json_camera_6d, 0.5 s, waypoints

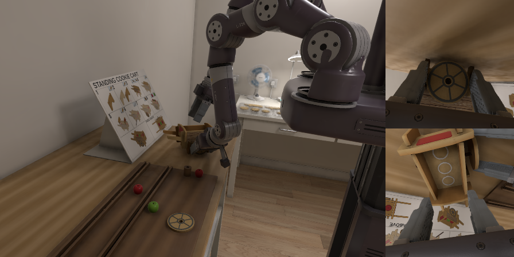R 9 -47 1014, -45 88 16, 32 33 -89, 53. L 35 78 990, -31 35 88, -94 5 -35, 64. Base. Camera 432, 7 -94 -33
{"right": {"position": [0.009, -0.047, 1.014], "rotation": [0.835, 0.349, 0.425, 0.316, 0.327, -0.891], "gripper": 0.053}, "left": {"position": [0.035, 0.078, 0.990], "rotation": [0.164, 0.935, -0.315, -0.937, 0.047, -0.347], "gripper": 0.064}, "base": [0.000, 0.000, 0.000]}

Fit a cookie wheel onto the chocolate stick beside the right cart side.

{"right": {"position": [0.008, -0.047, 1.014], "rotation": [0.835, 0.349, 0.425, 0.316, 0.327, -0.890], "gripper": 0.053}, "left": {"position": [0.031, 0.075, 0.997], "rotation": [0.164, 0.935, -0.315, -0.937, 0.047, -0.347], "gripper": 0.060}, "base": [0.000, 0.000, 0.000]}
